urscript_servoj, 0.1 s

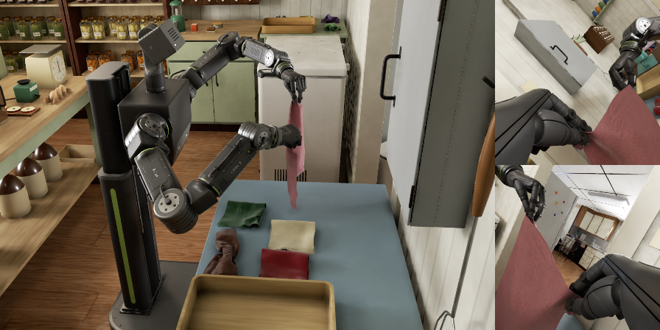R joints 53 58 -33 120 84 -51 18, 508 -136 1033, 20 52 -83, 72 50 48, 0, tips 13 34 105, 20 44 106, 5 41 105, -9 36 47, -18 35 43. L joints 128 56 -115 113 130 -20 -19, 513 76 1098, 28 -47 -84, -43 72 -55, 0, tips 13 -35 106, 22 -41 105, 4 -41 107, -8 -36 47, -18 -35 43. Torso joints 617. Base. Camera 561 -1469 1675, -13 87 -47, 99 13 -3
servoj([0.9201, 1.0181, -0.5833, 2.0908, 1.4652, -0.8886, 0.3065]) # right
rq_move(255) # right
set_thumb([0.013, 0.034, 0.105]) # right
set_index([0.020, 0.044, 0.106]) # right
set_middle([0.005, 0.041, 0.105]) # right
set_ring([-0.009, 0.036, 0.047]) # right
set_little([-0.018, 0.035, 0.043]) # right
servoj([2.2326, 0.9747, -2.0004, 1.9717, 2.2628, -0.3514, -0.3375]) # left
rq_move(255) # left
set_thumb([0.013, -0.035, 0.106]) # left
set_index([0.022, -0.041, 0.105]) # left
set_middle([0.004, -0.041, 0.107]) # left
set_ring([-0.008, -0.036, 0.047]) # left
set_little([-0.018, -0.035, 0.043]) # left
set_torso([0.617])
set_base([0.000, 0.000, 0.0000])

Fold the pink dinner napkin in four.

servoj([0.9134, 1.0701, -0.5592, 2.1696, 1.4563, -0.8799, 0.2561]) # right
set_thumb([0.014, 0.048, 0.100]) # right
set_index([0.018, 0.037, 0.103]) # right
set_middle([0.004, 0.035, 0.102]) # right
servoj([2.2469, 1.0243, -2.0402, 2.0572, 2.2475, -0.3291, -0.3479]) # left
rq_move(254) # left
set_thumb([0.014, -0.052, 0.100]) # left
set_index([0.018, -0.033, 0.102]) # left
set_middle([0.004, -0.032, 0.102]) # left
set_ring([-0.009, -0.036, 0.047]) # left
